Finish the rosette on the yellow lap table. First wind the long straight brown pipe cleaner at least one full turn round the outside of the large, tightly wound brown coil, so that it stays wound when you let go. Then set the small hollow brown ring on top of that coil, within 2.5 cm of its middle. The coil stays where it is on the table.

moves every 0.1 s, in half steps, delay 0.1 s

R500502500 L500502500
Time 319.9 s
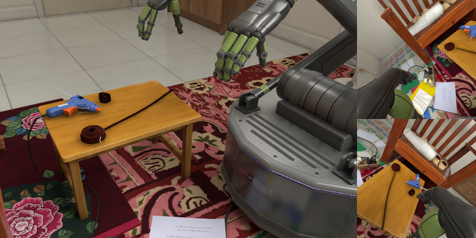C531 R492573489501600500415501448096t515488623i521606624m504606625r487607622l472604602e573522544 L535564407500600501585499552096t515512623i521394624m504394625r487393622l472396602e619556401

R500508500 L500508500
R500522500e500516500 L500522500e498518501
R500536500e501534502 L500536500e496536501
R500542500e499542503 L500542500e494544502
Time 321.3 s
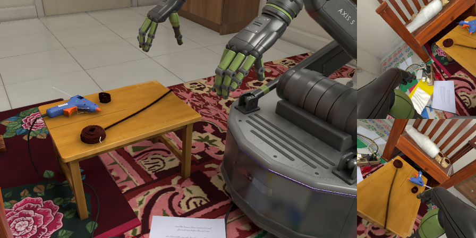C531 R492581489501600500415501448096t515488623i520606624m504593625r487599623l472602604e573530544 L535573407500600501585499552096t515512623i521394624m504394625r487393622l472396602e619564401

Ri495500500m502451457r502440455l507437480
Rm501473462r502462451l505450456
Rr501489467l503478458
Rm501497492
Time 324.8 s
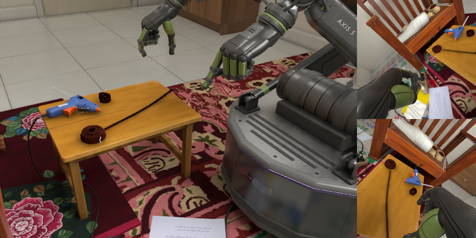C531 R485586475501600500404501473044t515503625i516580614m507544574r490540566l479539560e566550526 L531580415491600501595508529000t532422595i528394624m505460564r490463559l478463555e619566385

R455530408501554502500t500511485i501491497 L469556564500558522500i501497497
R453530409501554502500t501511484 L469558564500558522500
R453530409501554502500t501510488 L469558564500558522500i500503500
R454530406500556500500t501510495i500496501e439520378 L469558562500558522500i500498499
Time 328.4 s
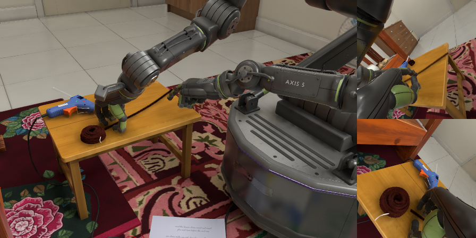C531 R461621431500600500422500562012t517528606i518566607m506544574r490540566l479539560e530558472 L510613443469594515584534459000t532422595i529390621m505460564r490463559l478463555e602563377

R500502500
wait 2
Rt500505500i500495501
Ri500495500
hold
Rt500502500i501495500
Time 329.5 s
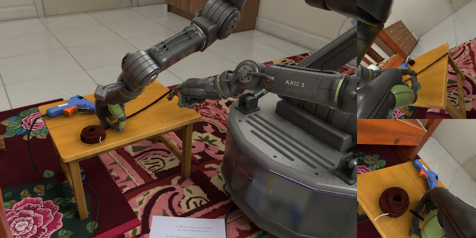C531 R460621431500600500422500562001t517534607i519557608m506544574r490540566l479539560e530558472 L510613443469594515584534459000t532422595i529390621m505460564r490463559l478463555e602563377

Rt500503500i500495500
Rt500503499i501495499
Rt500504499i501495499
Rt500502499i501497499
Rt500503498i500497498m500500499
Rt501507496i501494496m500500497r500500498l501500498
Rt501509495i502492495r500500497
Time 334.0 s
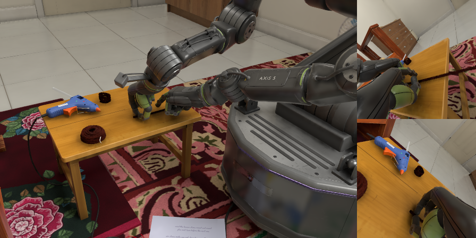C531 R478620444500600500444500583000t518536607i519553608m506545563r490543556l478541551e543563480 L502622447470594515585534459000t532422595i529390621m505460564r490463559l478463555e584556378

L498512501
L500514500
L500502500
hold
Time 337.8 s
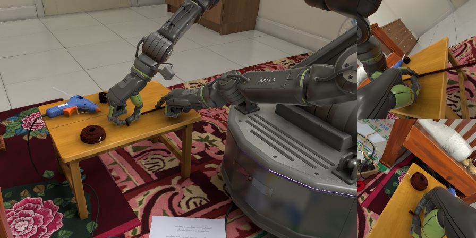C531 R469621436500600500412500453000t518536606i519555608m506543566r490542559l479540553e525547511 L501623447470594515584534459000t532422595i529390621m505460564r490463559l478463555e584556379

Rt500494501i499509500
Rt500497500m500500502r500500502
Rt500498500i500502500m500500502r500500502l500500502
Rm500500504r500500502l500500501
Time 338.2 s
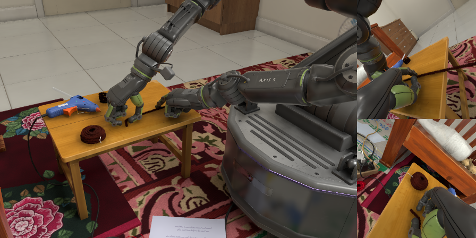C531 R469621436500600500412500453007t518531607i518564608m506543571r490541564l479539559e525547511 L501623447470594515584534459000t532422595i529390621m505460564r490463559l478463555e584556379

R501498502500506500500i500499500r500500502
R504490505500520500500
R509486507498538501500
R516488513501562502500
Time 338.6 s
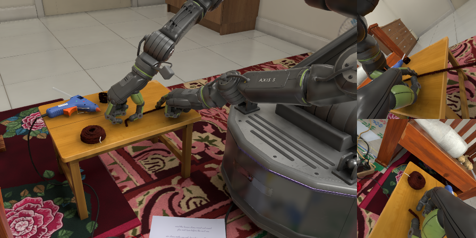C531 R469619437500600500406500467008t518530607i518563608m506543574r490541565l479539560e528549510 L501623447470594515584534459000t532422595i529390621m505460564r490463559l478463555e584556379

R520492518501584502500t500501500e549544455
R522496523500600500500e548546436
R521502526500604500500e544544422
R522506523500598500500e534536418
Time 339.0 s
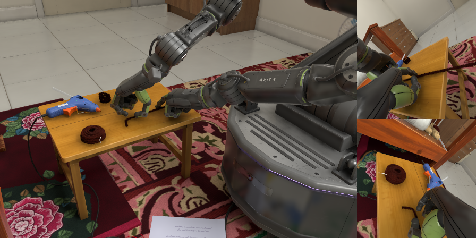C531 R474617442500600499406500534007t518531607i518563608m506543574r490541565l479539560e538559498 L501623448470594515584534459000t532422595i529390621m505460564r490463559l478463555e584556379

R520508518500584500500e522522427
R514508514502562499500
R508508510502538499500
R504506505503516501500
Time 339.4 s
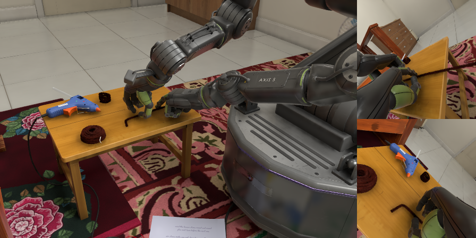C531 R477619445500600500432500573007t518531607i518563608m506543574r490541565l479539560e542562486 L501623447470594515584534459000t532422595i529390621m505460564r490463559l478463555e584556379

R500504500501504502500
hold
hold
hold
R500506500
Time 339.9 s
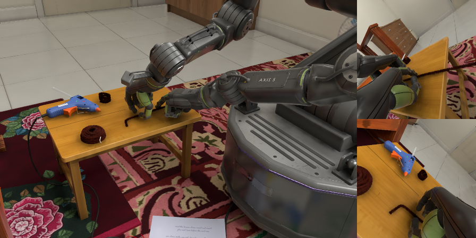C531 R477619445499600500433499575007t518531607i518563608m506543574r490541565l479539560e542562485 L501623447470594515584534459000t532422595i529390621m505460564r490463559l478463555e584556379

R500510500
R500512500
R500510500
R500510500
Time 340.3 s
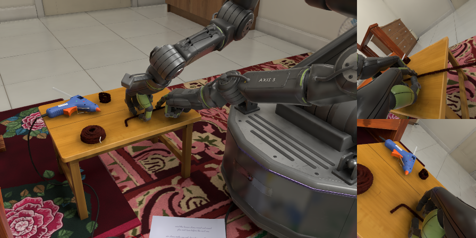C531 R477621445499600500433499574007t518531606i518563607m506543574r490541565l479539560e542562485 L501623447470594515584534459000t532422595i529390621m505460564r490463559l478463555e584556379

R500502500
Rt500499500
R501502502
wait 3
Rt500505500i500496500 Li499501501
hold
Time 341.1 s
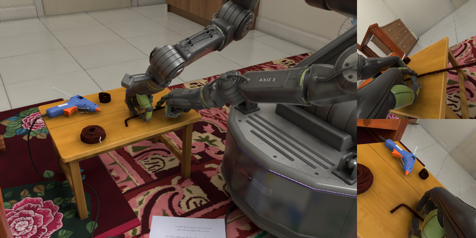C531 R477621445499600500433499574007t517531606i518563607m506543574r490541565l479539560e542562485 L501623447470594515584534459000t532422595i529390621m505460564r490463559l478463555e584556379

Ri500495500
Rt500502500i500495500
Li500499500
Rt500501500i500495500
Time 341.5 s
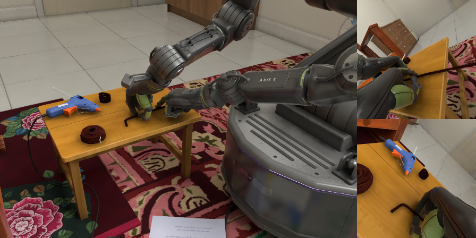C531 R477621445499600500433499575000t517536606i519557608m506543574r490541565l479539560e542562485 L501623447470594515584534459000t532422595i528390622m505460564r490463559l478463555e584556379

Rt500497500i500495500
hold
Ri501495499 Li500501500
Ri501495499
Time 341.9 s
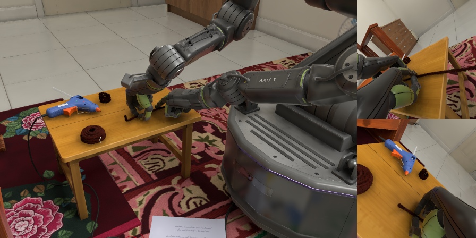C531 R477620445499600500433499575000t517533606i519553608m506543574r490541565l479539560e542562485 L501623447470594515584534459000t532422595i528389622m505460564r490463559l478463555e584556379

hold
Rt500501500i500499500 Li501500499
Rt500505498i500497498m500500499l500500499 Li501501499
Rt500507497i501494496m500500497r500500497l500500497 Li501502500
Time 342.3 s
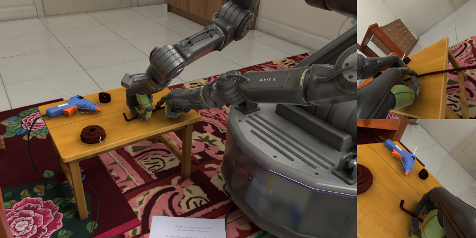C531 R477620445499600500433499575000t518532607i519551608m506543574r490541565l479539560e542562485 L501623447470594515584534459000t532422595i529389621m505460564r490463559l478463555e584556379

R502502499499498498500t501508496i502493495l501500497 Li500502501
R502500499500488500500t501508496i502492495m500500497r500500497
R503500501500476500500m500500497r500500497l501501498
R503500501500470500500m500500497l500500498
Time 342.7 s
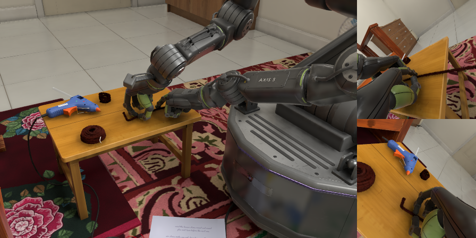C531 R477620445500600500427500568000t518535606i519552608m506543570r490541562l479539556e543562488 L501623447470594515584534459000t532422595i529390621m505460564r490463559l478463555e584556379

R503500501500472500500m500500497r500500497l500500498 Li499501500
R500500500500484500500m500500497r500500497l500500498
Rm500500497l500501498
R500502500m500500497r500501497l500501498
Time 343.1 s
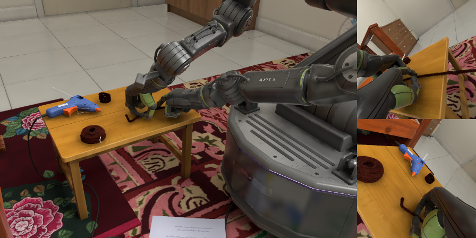C531 R478620445500600500419500558000t518535606i519552608m507543566r491540559l479540553e543562492 L501623447470594515584534459000t532422595i529390621m505460564r490463559l478463555e584556379

Rm500500497l500501498 Li500501501
R500500500500502500500m500501498 Li500502501
R500498500500508500500r499501499l500501499 Li500501501
R500496500500514500500m500501499
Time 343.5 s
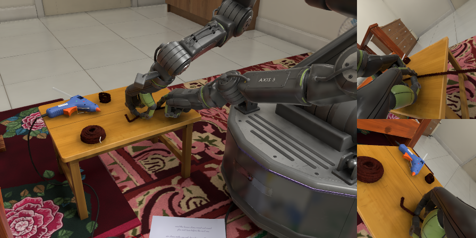C531 R478620445500600500419500559000t518535606i519552608m507544564r491541557l479541552e543562492 L501623448470594515584534459000t532422595i529390621m505460564r490463559l478463555e584556379

R502498499498522501500m500501499r499502499
R502502499498524501500
R500508500
R501510497
